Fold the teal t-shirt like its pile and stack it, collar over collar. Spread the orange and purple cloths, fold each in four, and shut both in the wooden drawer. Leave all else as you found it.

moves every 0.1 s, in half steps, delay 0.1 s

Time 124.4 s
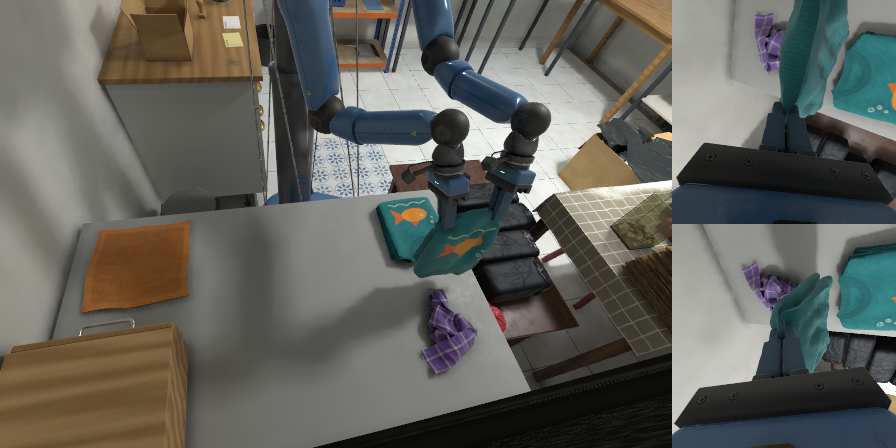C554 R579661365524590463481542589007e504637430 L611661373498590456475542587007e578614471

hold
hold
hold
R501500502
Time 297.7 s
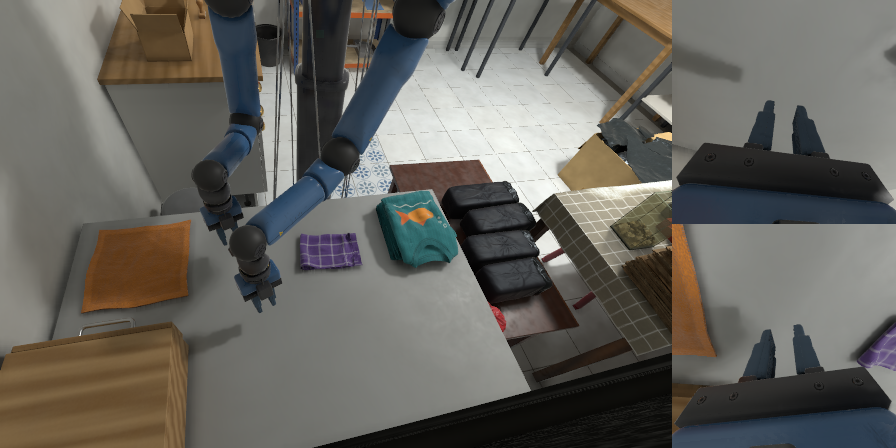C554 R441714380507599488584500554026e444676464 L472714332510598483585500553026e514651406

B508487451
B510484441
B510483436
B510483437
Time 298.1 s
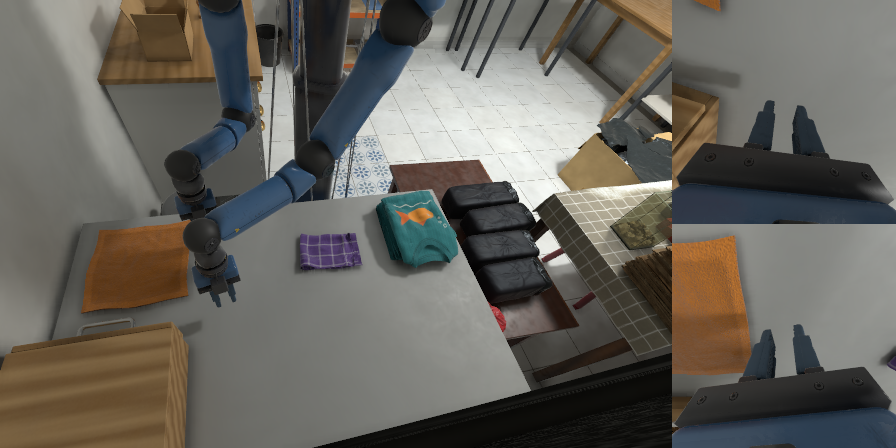C554 R420714387505599487592500540026e437676469 L443714335508598482592500539026e499651402

B509485442
B508488453
B505492468
B502497485
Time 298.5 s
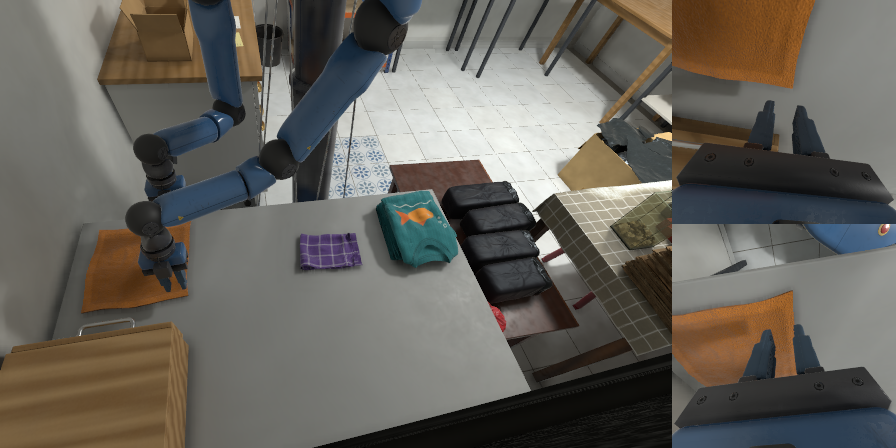C554 R399714398504599487597500524026e429676476 L413714343505598480597500524026e478651400

hold
hold
hold
hold
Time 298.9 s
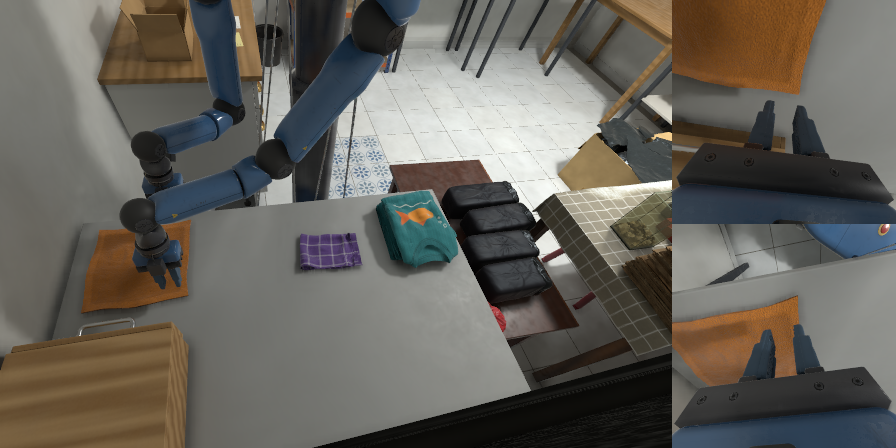C554 R399714399503599487597500523026e429676478 L412714344504598480597500523026e475651400

hold
R502524504505498502500 L503522501503502501500
R510546507511498504500 L510544502504504500500
R512548507511498504500 L512548503505504502500
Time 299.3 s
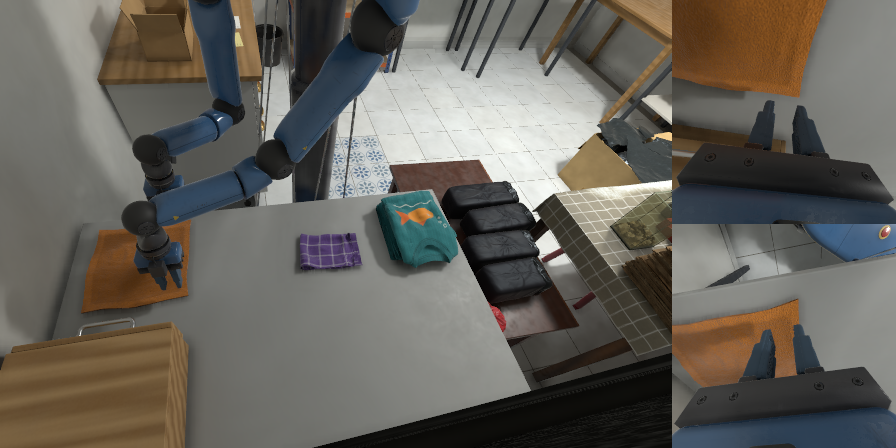C554 R399718400502599489597500524026e429676478 L412717344504598482598500522026e475651400

R511542506511496504500 L510540502504504503500
R507538506511496504500 L507536501505504502500
R504532503509496505500 L503530501505504502500
R501524502506498504500 L500524500
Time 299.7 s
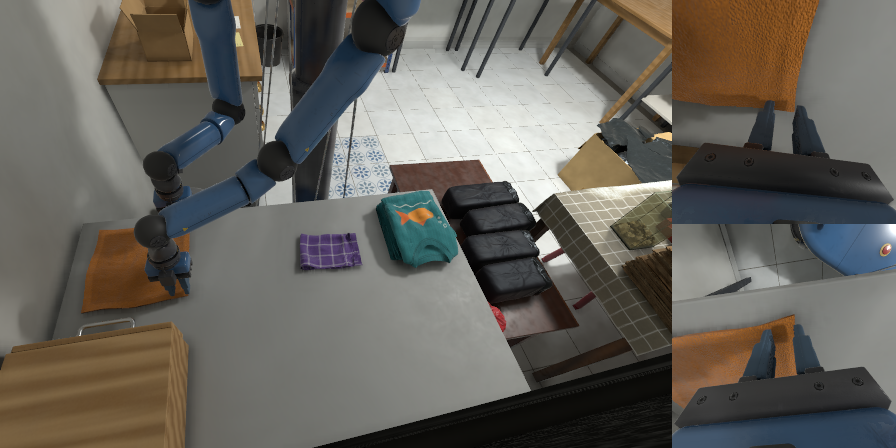C554 R401727401499600498596501526026e428676478 L414726344502599485598501519026e476651398

R500520500 L501522502
R500516500 L501516502
R500510500 L500510500
R500510500500500500503 L502508499
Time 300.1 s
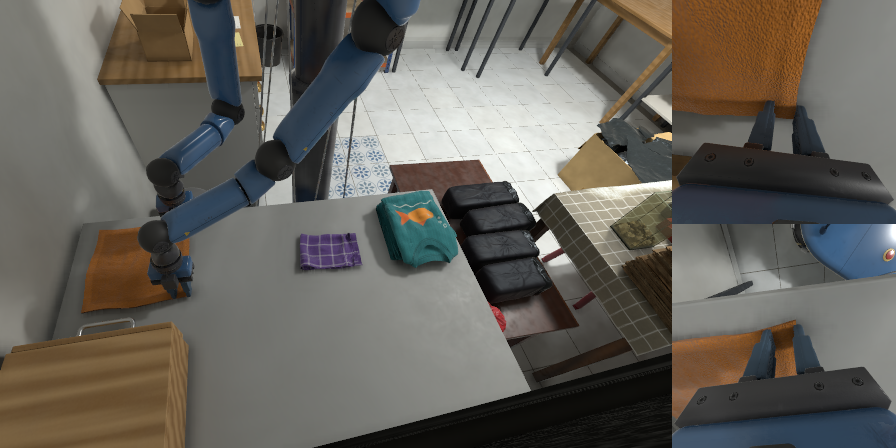C554 R401730401498600499596502527026e428676477 L414730345502599486598501518026e475649397

R500510500502500499503
R500510500501500497503
R500510500499500498503
R501510502500500500500
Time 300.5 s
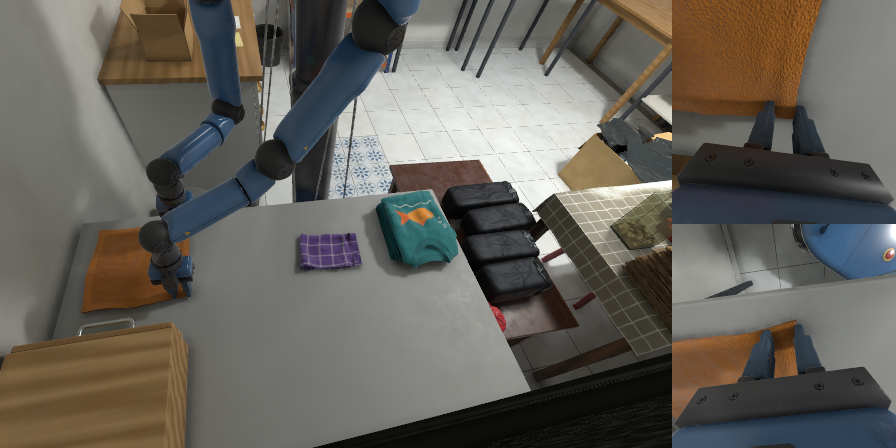C554 R401730401499600499596502527028e428676477 L414730344501599486598501518026e475649397

hold
hold
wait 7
R500508500502500499497 L500506500501500497497
hold
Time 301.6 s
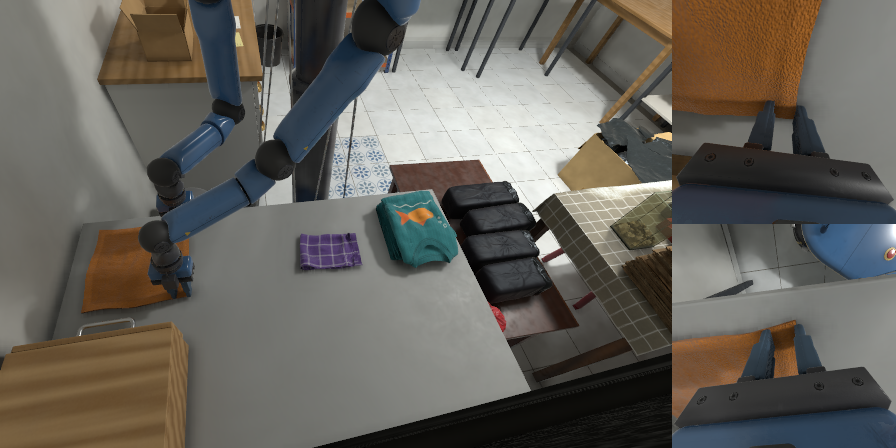C554 R401730401498600499596502527029e428676477 L414730344501599486598501518026e475649397

R500508500502500499496 L500506500500500500496
R497506499 L500506500500500500504
R497506499499500498496 L500506500
R496508500 L500506500499500498496
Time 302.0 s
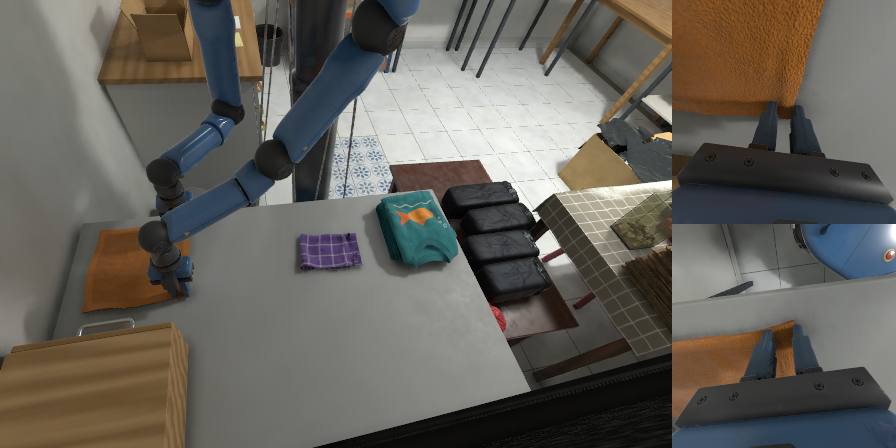C554 R401730401498600500596502527021e428676476 L414730344501599486598501518020e475649397

R496508500500500500496 L497506499
L497506499502500499497
R496508500502500499497
L500506500500500500495
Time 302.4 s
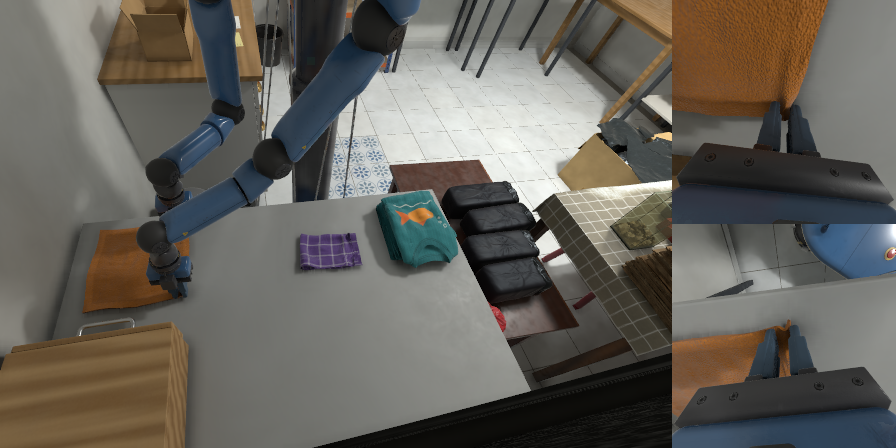C554 R400730401498600499596502527015e428676476 L413730344501599486598501518014e474648396

R496508500500500500496 L497506499
L497508499499500498497
R494508501502500499497 L496506500
R489508501 L495506498
